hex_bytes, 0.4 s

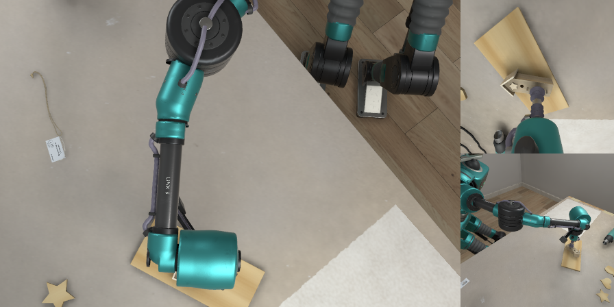R -37 855 -2, -7 100 -3, 67 7 73, 40. Camera 893, 0 98 20, 100 0 0

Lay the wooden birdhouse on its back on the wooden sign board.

84B86A6A0A1A6E480A000
